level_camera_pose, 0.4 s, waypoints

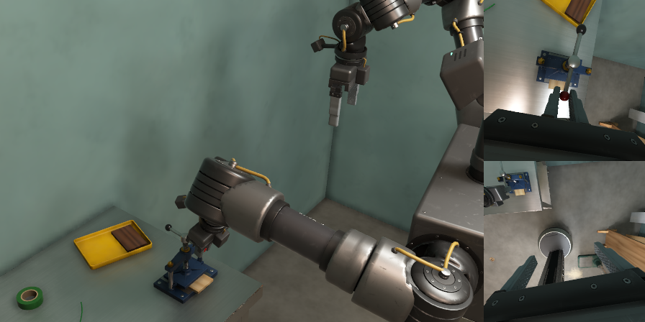R 252 668 1294, 0 100 0, 47 0 89, 110. L -63 1006 1194, -20 92 32, 62 -13 77, 18. Camera 1907, 2 53 85, 100 -3 0
R563667573500600500547500589110 L484751549480592532562487577018

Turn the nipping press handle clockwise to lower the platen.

L482751547477593529576498565014
